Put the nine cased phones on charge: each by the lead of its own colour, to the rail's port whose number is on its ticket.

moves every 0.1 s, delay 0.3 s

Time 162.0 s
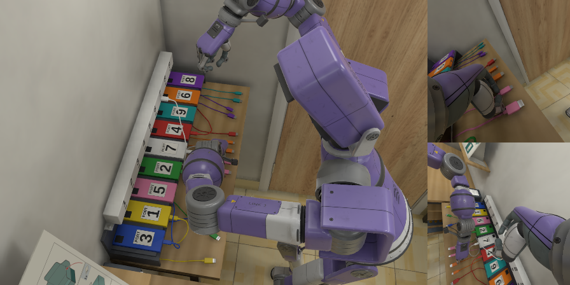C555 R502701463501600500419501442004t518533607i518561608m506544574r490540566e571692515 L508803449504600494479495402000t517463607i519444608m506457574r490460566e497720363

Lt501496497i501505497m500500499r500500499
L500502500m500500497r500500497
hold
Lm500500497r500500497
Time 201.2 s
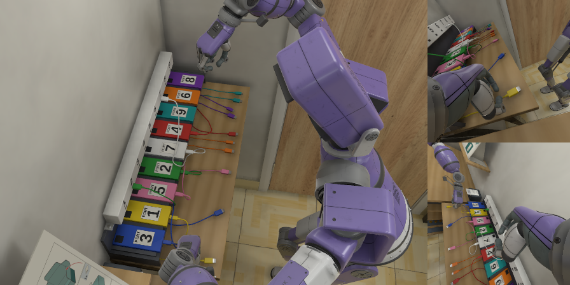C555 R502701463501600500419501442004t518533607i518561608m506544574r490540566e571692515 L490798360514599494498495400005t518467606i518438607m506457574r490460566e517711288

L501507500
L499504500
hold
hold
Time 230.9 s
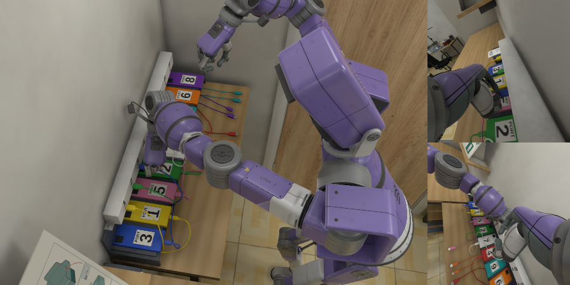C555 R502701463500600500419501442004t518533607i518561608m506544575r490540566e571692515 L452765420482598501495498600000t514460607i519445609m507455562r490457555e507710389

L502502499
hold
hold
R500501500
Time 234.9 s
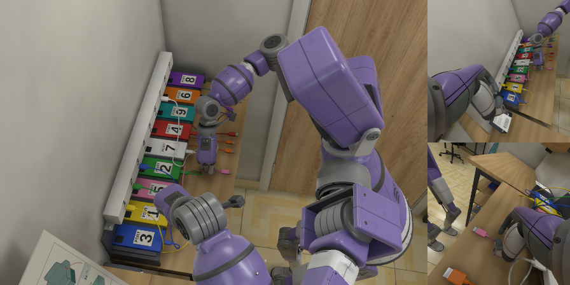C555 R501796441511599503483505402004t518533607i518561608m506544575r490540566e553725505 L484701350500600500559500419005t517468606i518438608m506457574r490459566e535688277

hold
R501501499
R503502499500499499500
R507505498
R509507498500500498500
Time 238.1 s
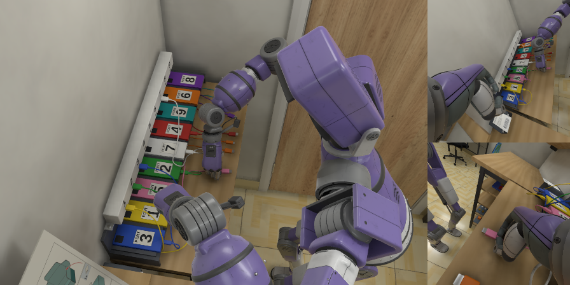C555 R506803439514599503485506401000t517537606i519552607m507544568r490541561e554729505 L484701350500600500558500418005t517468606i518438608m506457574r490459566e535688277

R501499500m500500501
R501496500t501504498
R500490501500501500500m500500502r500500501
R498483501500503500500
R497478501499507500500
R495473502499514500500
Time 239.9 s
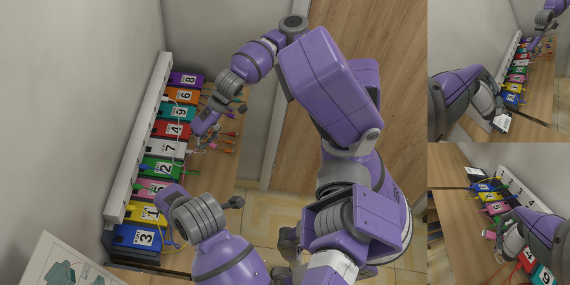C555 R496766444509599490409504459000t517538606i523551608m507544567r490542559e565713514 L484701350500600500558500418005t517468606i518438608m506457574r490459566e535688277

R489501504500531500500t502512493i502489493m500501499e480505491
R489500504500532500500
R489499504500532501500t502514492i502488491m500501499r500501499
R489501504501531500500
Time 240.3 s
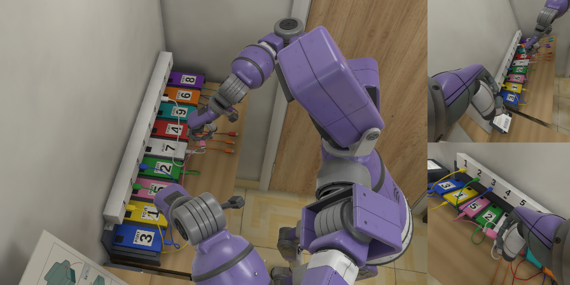C555 R490764446502599486401504511000t517538606i519552608m507544566r490542558e558715511 L484701350500600500558500418005t517468606i518438608m506457574r490459566e535688277

R489501504501531500500t503515491i502486490m500500499r500501498
R489502504501531500500e472506480
R489502504501532500500e473506479
R489502504500532500500e474506478
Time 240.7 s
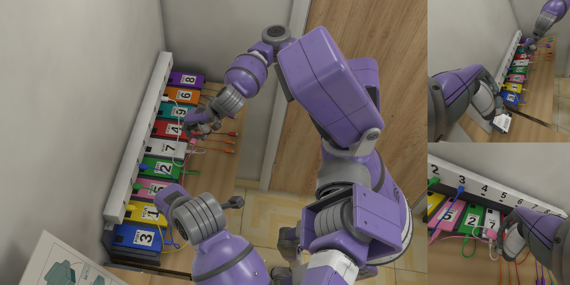C555 R486764448496599486414504550000t516538607i520552608m507545565r490543557e550718506 L484701350500600500558500418005t517468606i518438608m506457574r490459566e535687277

R489503503500532500500e474498478
R489503503501531500500e473487479
R489502504501531500500e475481479
R488503504501530500500e478483479
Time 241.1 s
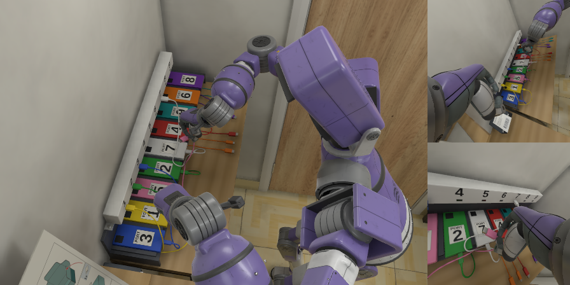C555 R481765450490599490446504584000t516538606i520552608m507545564r490543556e539721498 L484701350500600500558500418005t517468606i518438608m506457574r490459566e535687277

R486502504501528500500e480485478
R484504504501524500500e482488479
R482504503500519500500e485490481
R481503503500515500500e487491482
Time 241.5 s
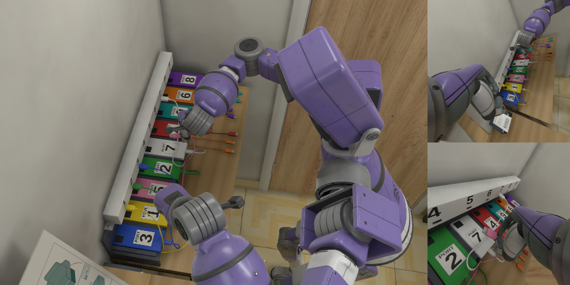C555 R476766452487599496489503599000t516538606i520552608m507545564r490543556e528714489 L484701350500600500558500418005t517468606i518438608m506457574r490459566e535687277

R483502502500511500500e490491484
R488502502500507500500e493492489
R493500501500503501500e496493494
R497501501t503513493i502488492m500500499e498495497
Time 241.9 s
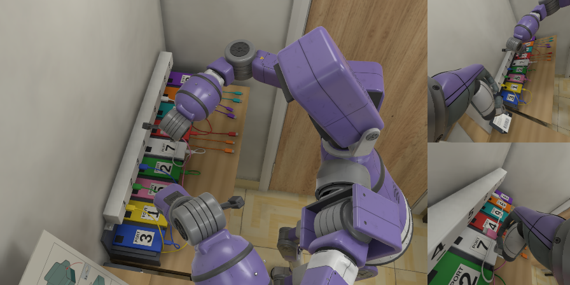C555 R467768454487599501522502598000t516538606i520552608m507545564r490543556e520709478 L484701350500600500558500418005t517468606i518438608m506457574r490459566e535688277

Rt502509495i501492494m500500498e499494498
R500500500500500500500t502507497i501493496
Rt502507496
hold
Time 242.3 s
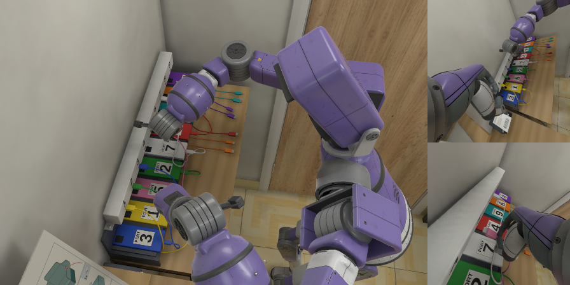C555 R465768454486599502526502596000t516538607i520552608m507545563r490543556e519706476 L484701350500600500558500418005t517468606i518438608m506457574r490459566e535687277

hold
hold
R500501500500501500500
R500502500501503501500
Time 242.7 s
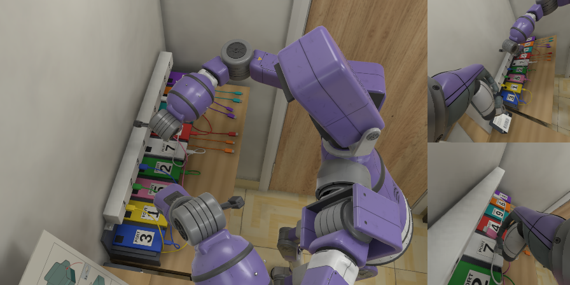C555 R465768454486599502526502596000t517538607i519552608m507545562r490543556e519706476 L484701350500600500558500418005t517468606i518438608m506457574r490459566e535687277

R500504501503505502500
R499505502504506503500
R497504502503505503500
R495502501
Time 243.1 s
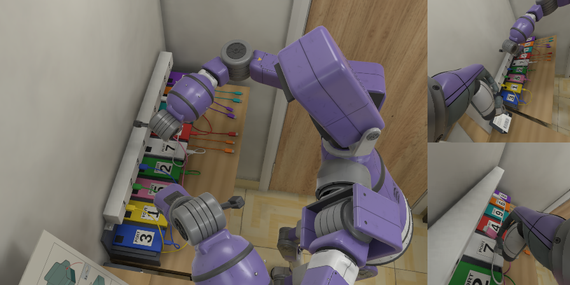C555 R465769454486599503528502596000t517538607i519552608m507545562r490543556e519706476 L484701350500600500558500418005t517468606i518438608m506457574r490459566e535687277

R496501501
hold
hold
hold
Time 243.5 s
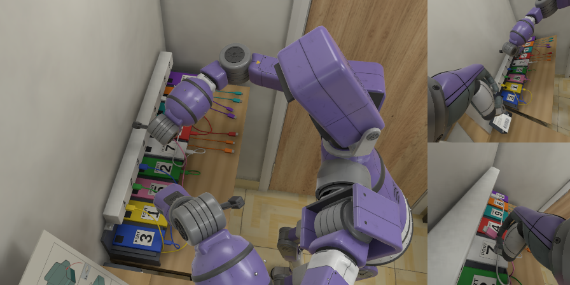C555 R463770455483598508535499594000t517538607i519552608m507545562r490543556e518708473 L484701350500600500558500418005t517468606i518438608m506457574r490459566e535687277

hold
R500499500
R501498499499498499500
R502497498497495497500
R502496498496493496500
R501496499496492496500
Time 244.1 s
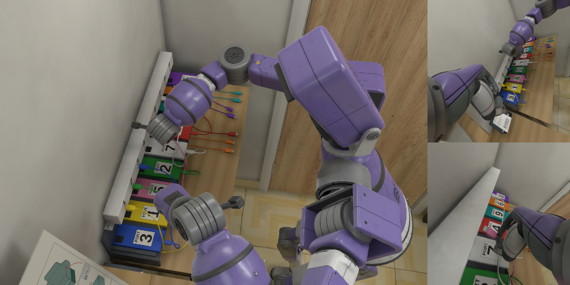C555 R463770455483598508534499594000t517538607i519552608m507545562r490543556e518708474 L484701350500600500558500418005t517468606i518438608m506457574r490459566e535687277

R500496499497493497500
R499498499498496498500
R497499500
hold
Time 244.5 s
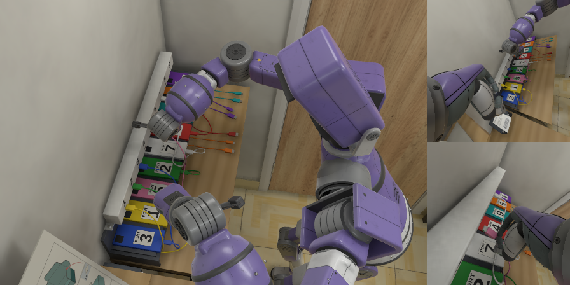C555 R464769454488599500524503597000t517538607i519552608m507545562r490543556e519706476 L484701350500600500558500418005t517468606i518438608m506457574r490459566e535687277

hold
hold
hold
hold
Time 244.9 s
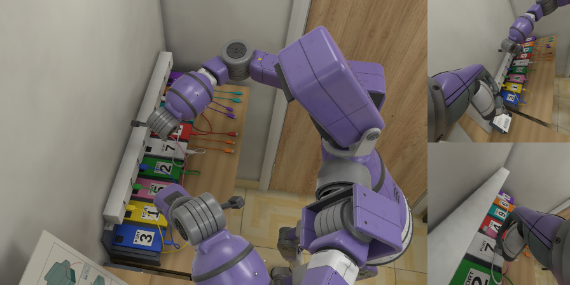C555 R463768454489599499522504597000t517538607i519552608m507545562r490543556e519706476 L484701350500600500558500418005t517468606i518438608m506457574r490459566e535687277

R499501499
R498502499
R497502500
R496501501
R496500501
R498499501
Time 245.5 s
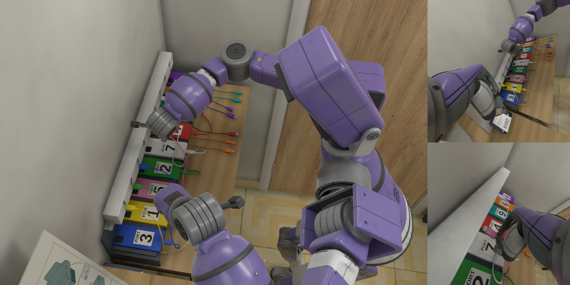C555 R462769454489599499522504597000t517538607i519552608m507545562r490543556e519706476 L484701350500600500558500418005t517468606i518438608m506457574r490459566e535687277

R499499501
R499500500
R499500499
hold
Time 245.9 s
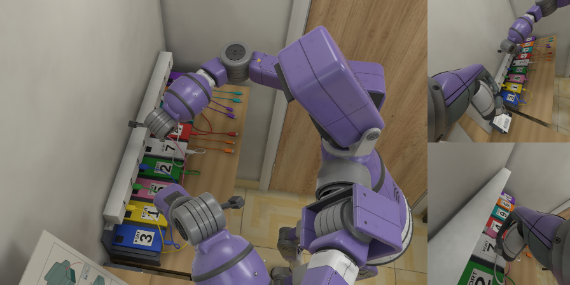C555 R461769454489599499522503597000t517538607i519552608m507545562r490543556e518707475 L484701350500600500558500418005t517468606i518438608m506457574r490459566e535687277

R499498500
R499496501499499499500
R499495501
R499495501t502509495i502492494m500500501
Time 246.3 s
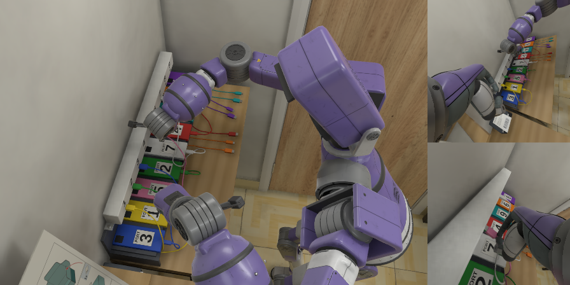C555 R461769454489599499522503597000t517538607i519552608m507545562r490543556e518707475 L484701350500600500558500418005t517468606i518438608m506457574r490459566e535687277

R499495501500499499500t502511494i502490493
R499494501t502512493i502489492
R499495501t503513492i503488491
Rt503515491i503486490
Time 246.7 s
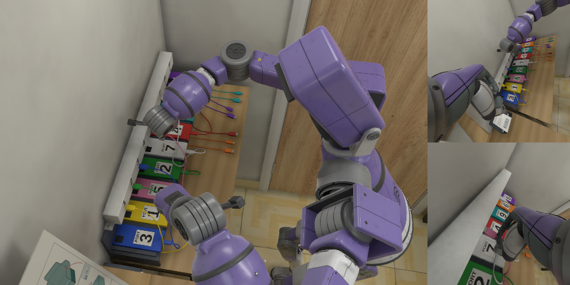C555 R461766454490600498521504598000t516538607i519552609m507545563r490543556e518705475 L484701350500600500558500418005t517468606i518438608m506457574r490459566e535687277

R499499500
hold
hold
hold
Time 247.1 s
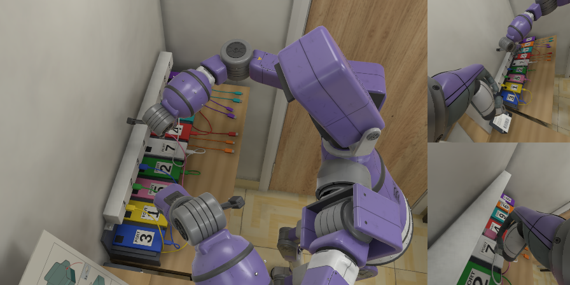C555 R461765454491600498520504598000t516538607i519552609m507545563r490543556e518705475 L484701350500600500558500418005t517468606i518438608m506457574r490459566e535687277

hold
hold
hold
hold
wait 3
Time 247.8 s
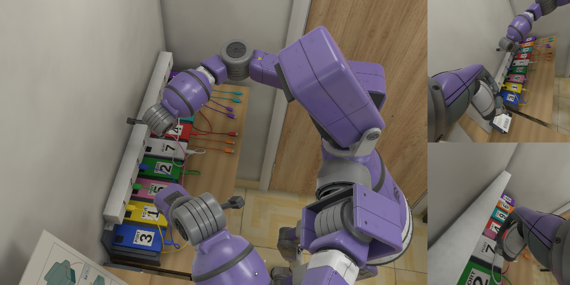C555 R461765454491600498520504598000t516538607i519552609m507545563r490543556e518705475 L484701350500600500558500418005t517468606i518438608m506457574r490459566e535687277

hold
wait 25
R498499501
R497499502
R495499502
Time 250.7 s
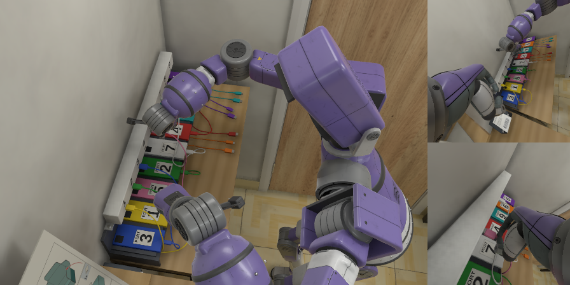C555 R461765454491600498520504598000t516538607i519552609m507545563r490543556e518705475 L484701350500600500558500418005t517468606i518438608m506457574r490459566e535687277

R493500501 L499500500
R491500501
R490500501
R490500501e497496494
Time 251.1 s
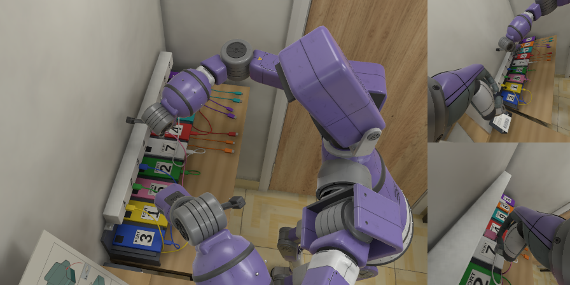C555 R460765455491600498520504598000t515538607i519552609m507545563r490543556e518705474 L484701350500600500558500418005t517468606i518438608m506457574r490459566e535687277

R491500501
R490499503
R488500503
R486500503
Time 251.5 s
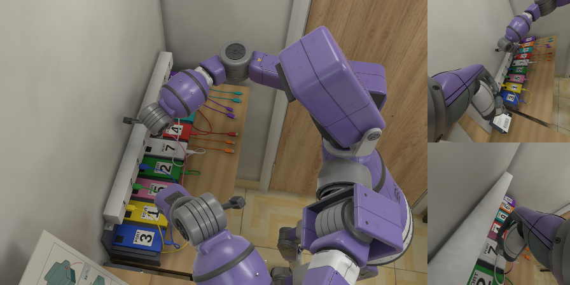C555 R459765454491600498520504598000t514538607i519552609m507545563r490543556e517704473 L484701349500600500558500418005t517468606i518438608m506457574r490459566e535687277

R484500503
R496502501500500500500
R497501501
hold
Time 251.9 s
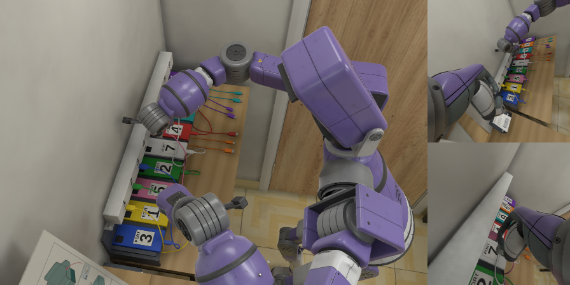C555 R458765455492600498521504598000t513539607i519552609m507545563r490543556e517704472 L485701349500600500558500418005t517468606i518438608m506457574r490459566e535687277

hold
hold
hold
R499500501500500501500
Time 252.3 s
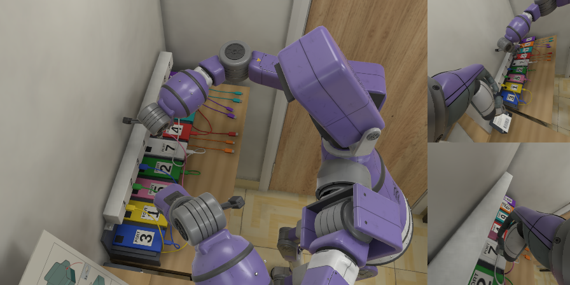C555 R459765455492600498521504598000t513538607i519552609m507545563r490543556e517704473 L484701350500600500558500418005t517468606i518438608m506457574r490459566e535687277

R502500500
hold
hold
Rt505512493i503489492
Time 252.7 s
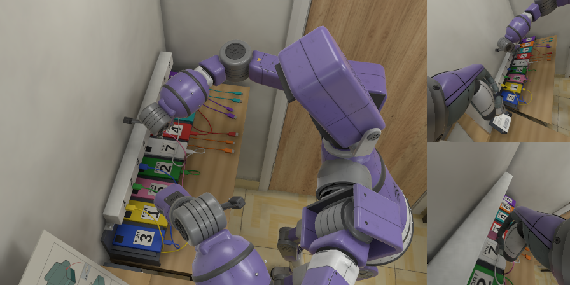C555 R459765455490600498520504598000t514538607i519552609m507545563r490543556e517704473 L484701350500600500558500418005t517468606i518438608m506457574r490459566e535687277

Rt504508496i502492495m500500499
hold
hold
Rt503507496i500493495m500500501
Rt502502498i499499497m499499505r500498504
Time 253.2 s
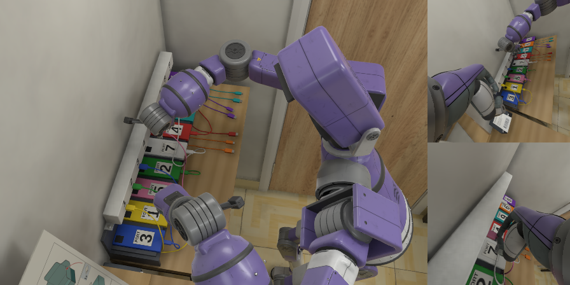C555 R459765454491600498521504598000t515538607i520552609m507545562r490543556e518704474 L484701350500600500558500418005t517468606i518438608m506457574r490459566e535687277

Rt502497499i498506498m499499506r500497507
Rt502495500i499509499m499499510r500499506
Ri498509500r500499506
Rt500497500m500500505r500500504
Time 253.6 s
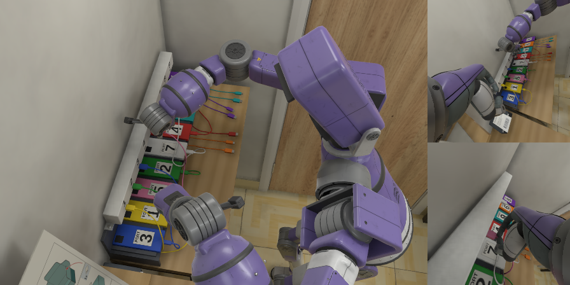C555 R459765454491600498521504598000t516538607i520552608m506544565r490542558e518704474 L484701350500600500558500418005t517468606i518438608m506457574r490459566e535687277

Ri499501501m500500502
hold
Ri500499500
R501499500
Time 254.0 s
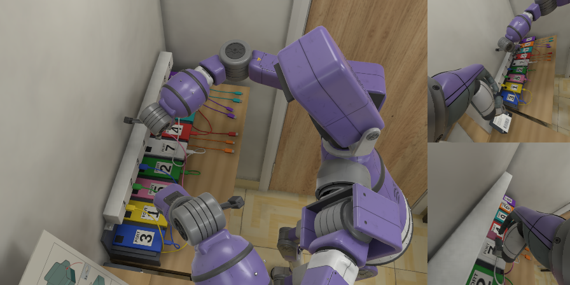C555 R459765455491600498521504598005t517533606i518562608m506543573r490540565e518704474 L483701350500600500558500418005t517468606i518438608m506457574r490459566e535687277

R501498500
R501496500
R503493501500498500500
R506491502500494500500e505489510
R510493503500487500500e509483516
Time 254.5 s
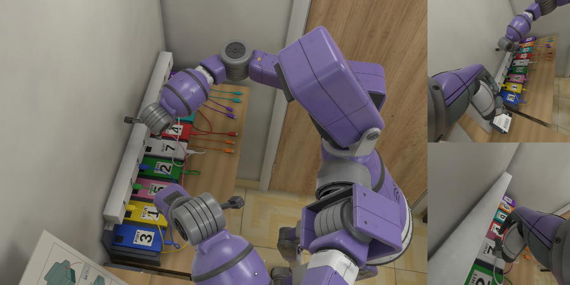C555 R459764454491600498520504598004t517533606i518561608m506543574r490541566e518704474 L483701350500600500558500418005t517468606i518438608m506457574r490459566e535687277

R514498506500479500500e515485525
R517504509499470500500e523492535
R519509511499464500500e530496540
R520510513499460501500e537502543
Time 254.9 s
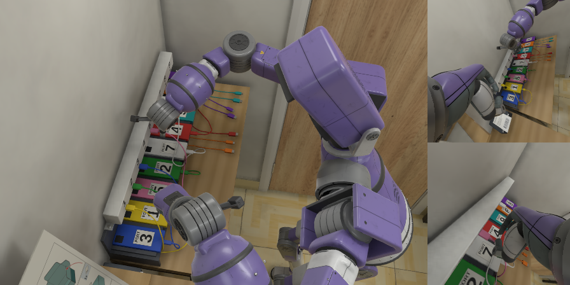C555 R463761455491600497506504600004t517533606i518561608m506543574r490541566e520700478 L483701350500600500558500418005t517468606i518438608m506457574r490459566e535687277

R521510513499458501500
R521509512499458500500
R520505511500459500500
R521504512499458500500e552501531
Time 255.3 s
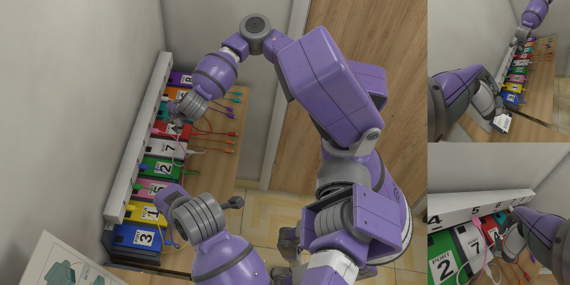C555 R471765460493599492453504588004t517533606i518561608m506543574r490541566e533698494 L483701350500600500558500418005t517468606i518438608m506457574r490459566e535687277

R520502512499458500500e551499525
R520500512499458500500e547500519
R520500511499459499500e541501514
R519501511499461499500e532502509
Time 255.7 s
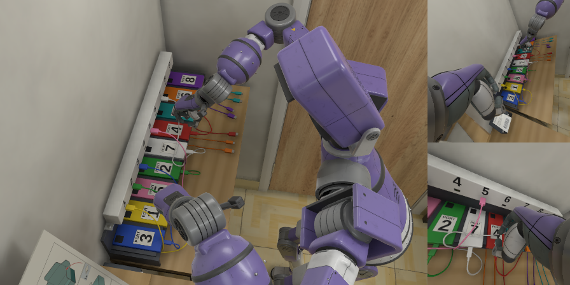C555 R481767465501599489407505536004t517533606i518561608m506543574r490541566e559699512 L484701350500600500558500418005t517468606i518438608m506457574r490459566e535687277

R518502511498462500500e525501506
R516504511498464500500
R516509511499464500500
R517514509500464500500
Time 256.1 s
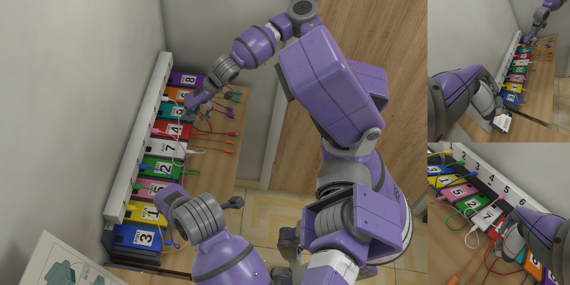C555 R489768469507599490401505485004t517533606i518561608m506543574r490541566e571700516 L484701350500600500558500418005t517468606i518438608m506457574r490459566e535687277

R518521509500462499500
R519528510500459499500
R520532510500459499500
R519532510499461500500e478509494
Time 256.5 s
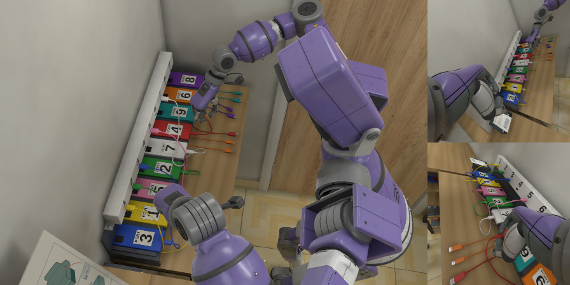C555 R498774475513599495428505431004t517533606i518561608m506543574r490541566e574703516 L484701350500600500558500418005t517468606i518438608m506457574r490459566e535688277

R516531508499466500500
R512529506500474500500
R508525504501484499500
R504517502501493500500
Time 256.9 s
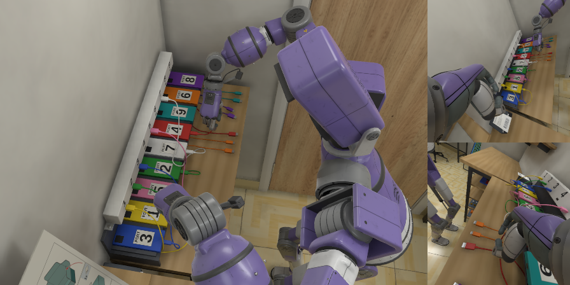C555 R505786479514599500471504404004t517533606i518561608m506543574r490541566e568706515 L484701350500600500558500418005t517468606i518438608m506457574r490459566e535687277

R501511501501497500500
R500505500
hold
hold
